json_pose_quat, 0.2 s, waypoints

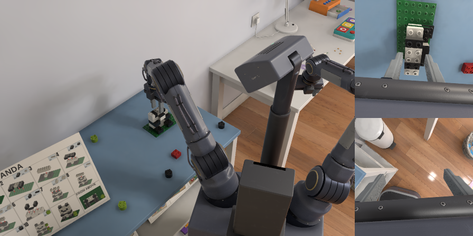R 509 -82 219, 37 13 -92, 33 -95 -1, 110. L 365 519 119, 0 0 -100, -46 -89 0, 40. Base. Camera -766 27 1193, 69 24 -68, 30 -95 -3
{"right": {"position": [0.509, -0.082, 0.219], "rotation": [0.035, -0.967, -0.161, -0.195], "gripper": 0.110}, "left": {"position": [0.365, 0.519, 0.119], "rotation": [0.001, -0.972, 0.235, 0.002], "gripper": 0.040}, "base": [0.000, 0.000, 0.000]}

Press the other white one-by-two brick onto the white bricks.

{"right": {"rotation": [0.036, -0.967, -0.161, -0.195]}, "left": {"position": [0.333, 0.526, 0.138], "rotation": [-0.009, -0.967, 0.250, 0.049]}}
